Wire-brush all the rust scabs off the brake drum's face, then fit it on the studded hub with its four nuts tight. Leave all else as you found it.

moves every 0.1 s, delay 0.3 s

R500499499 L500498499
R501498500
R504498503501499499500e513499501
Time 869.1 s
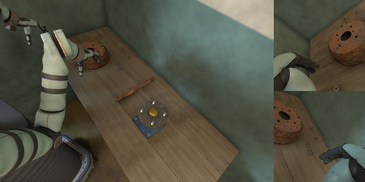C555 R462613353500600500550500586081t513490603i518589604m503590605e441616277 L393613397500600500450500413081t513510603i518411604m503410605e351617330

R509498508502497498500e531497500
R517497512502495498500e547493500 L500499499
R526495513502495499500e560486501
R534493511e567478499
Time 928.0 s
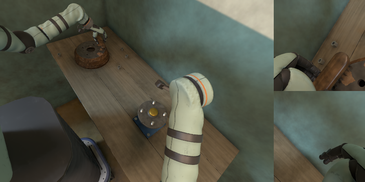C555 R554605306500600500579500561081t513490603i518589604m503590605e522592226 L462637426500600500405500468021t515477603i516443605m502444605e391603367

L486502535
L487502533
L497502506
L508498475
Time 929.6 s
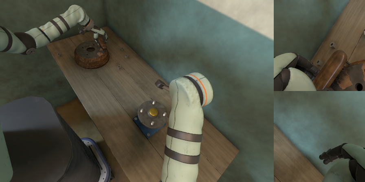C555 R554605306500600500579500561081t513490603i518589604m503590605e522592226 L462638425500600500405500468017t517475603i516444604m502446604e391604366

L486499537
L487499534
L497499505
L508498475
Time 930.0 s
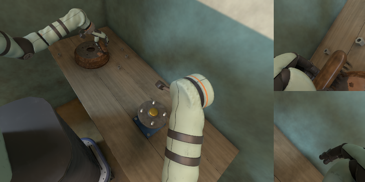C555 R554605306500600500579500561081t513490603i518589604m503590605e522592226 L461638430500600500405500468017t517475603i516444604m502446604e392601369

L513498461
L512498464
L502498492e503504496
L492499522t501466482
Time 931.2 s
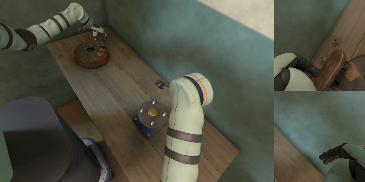C555 R554605306500600500579500561081t513490603i518589604m503590605e522592226 L459638436500600500405500468017t517475603i516444604m502446604e393598372

L495492485503500501500
L494495480503500501500
L494497481503500501500
L495499484502500502500
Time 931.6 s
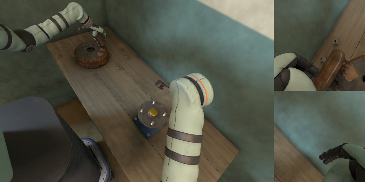C555 R554605306500600500579500561081t513490603i518589604m503590605e522592226 L457636433499600502405500468017t517475603i516444604m502446604e389601370

L497503490501500501500t500467482m502511495
L499505495
L499503498
hold
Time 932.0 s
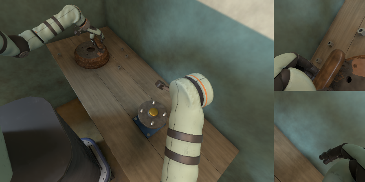C555 R554605306500600500579500561081t513490603i518589604m503590605e522592226 L455636426497600505405499468017t517475603i516444604m503446604e385604366

hold
hold
hold
L500499499t500482494i500513496m500506498
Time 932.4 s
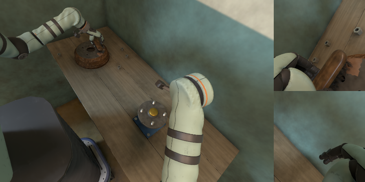C555 R554605306500600500579500561081t513490603i518589604m503590605e522592226 L455638426497600505405499468017t516475603i517444604m504445604e384605366

L500500499t501500500i500501500m500501500
Lt500501500i500499500m500499500
Lt500501500i500498500m500498500
Li500498500m500498500
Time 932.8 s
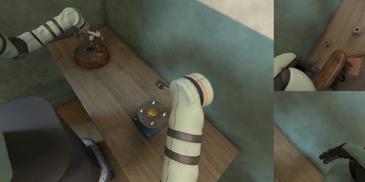C555 R554605306500600500579500561081t513490603i518589604m503590605e522592226 L455638426497600505405499468018t516475603i516444605m504445604e385605366

Lt500501500i500498500m500497500
Lt498510500i500491500m500492500
Lt497514500i501490500m500490500
Lt497510501
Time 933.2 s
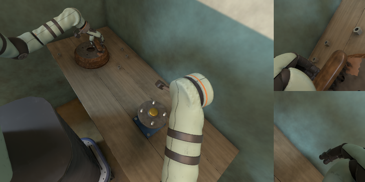C555 R554605306500600500579500561081t513490603i518589604m503590605e522592226 L455639426497600505405499468023t516478604i517441605m504443605e385605366

Lt498504501i501498501
Lm499499501
L500497499500498500500i500501500
L500496499499496499500
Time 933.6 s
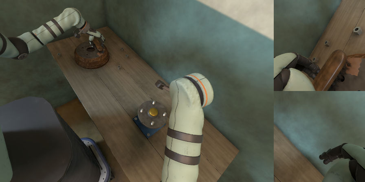C555 R554605306500600500579500561081t513490603i518589604m503590605e522592226 L455639426497600505405499468045t514490604i517432605m504433605e385605366

L500495499498494499500
L501494499498492499500
L501494499498492498500
L501495498498493498500
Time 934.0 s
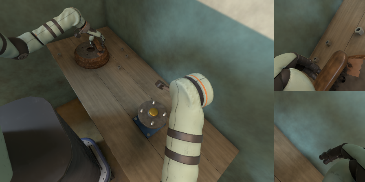C555 R554605306500600500579500561081t513490603i518589604m503590605e522592226 L455638426498600504407499464044t513490605i518433605m503433606e385605365

L500496498498495499500
L500496499499496499500
hold
hold
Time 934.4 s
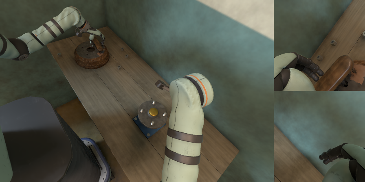C555 R554605306500600500579500561081t513490603i518589604m503590605e522592226 L456636426500600500411500454044t513490605i518433605m503433606e385605365

Lt500498500i500502500m500503500
Lt500492500i500508500m500509500
Lt499488500i500512500m500513500
Lt499488500i500512500m500513500
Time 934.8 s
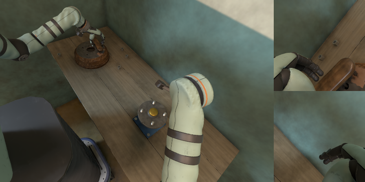C555 R554605306500600500579500561081t513490603i518589604m503590605e522592226 L456636426500600500412500452044t513489605i517433605m503433606e385606365

Lt500489499i500510500m500506499
Lt501487496i500506498m500505497
Lt503471489i499515494m501509495
Lt505459479i499524488m501515493
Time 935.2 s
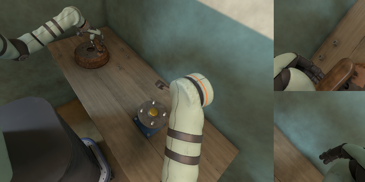C555 R554605306500600500579500561081t513490603i518589604m503590605e522592226 L456636426500600500412500452026t513482605i518444606m503444606e385606365

Lt505461480
Lt504460480i499526488m500517493
hold
Lt505460480
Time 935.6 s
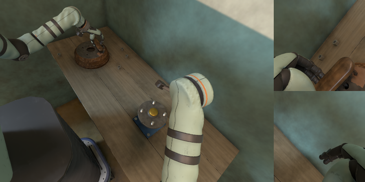C555 R554605306500600500579500561081t513490603i518589604m503590605e522592226 L456636426500600500412500452024t513480604i520444605m504443605e385606364

hold
L499497499
L499491501500501500500
L500485503500502500500e506495506
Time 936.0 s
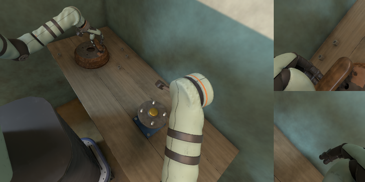C555 R554605306500600500579500561081t513490603i518589604m503590605e522592226 L456636426500600500412500452023t514480605i515444605m502445605e385606364

L502488513500509500500
L504496523500516500500
L503502523500516500500t502460479i502526489
L502505516500512500500
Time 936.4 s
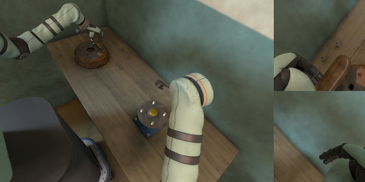C555 R554605306500600500579500561081t513490603i518589604m503590605e522592226 L457632430500600499408500461023t515480605i515444605m502445605e387603368

L501508508501506500500
L500509499t501460480
L505505479
L510503458
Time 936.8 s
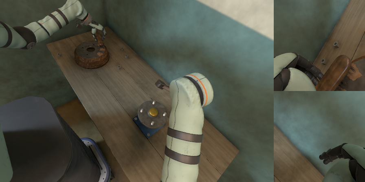C555 R554605307500600500579500561081t513490603i518589604m503590605e522592226 L458636437500600499403500475023t515480604i516444605m502445605e393597374

L513503448
L513503451499500500500e494521476
L503503487
L492503528
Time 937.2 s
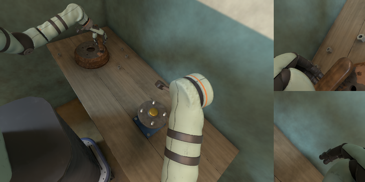C555 R554605306500600500579500561081t513490603i518589604m503590605e522592226 L462636420500600500403501475023t512479604i516444605m502444606e389604367

L485503550
L484503550
L493503513
L505503471
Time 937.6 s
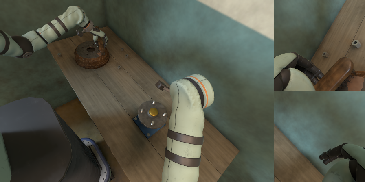C555 R554605306500600500579500561081t513490603i518589604m503590605e522592226 L461636428501600499403500475023t512479604i517444605m502444606e391601370

L512503448e489526473
L513503447
L504503483
L492503527
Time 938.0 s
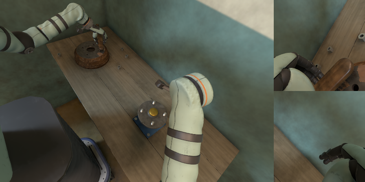C555 R554605306500600500579500561081t513490603i518589604m503590605e522592226 L461636423501600500403501475023t511479604i516444605m502443606e389603367

L485503551
L483503551
L493503513
L506503470
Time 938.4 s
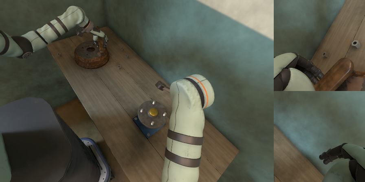C555 R554605306500600500579500561081t513490603i518589604m503590605e522592226 L461636428501600499403501475023t511479604i517444605m502443606e391600370

L512503448e489526473
L513503447
L504503484
L492503528
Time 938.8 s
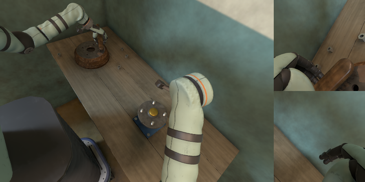C555 R554605306500600500579500561081t513490603i518589604m503590605e522592226 L461636423501600500403501475023t510479604i517444605m502443606e389603367

L485503550
L483503550
L493503514
L505503471
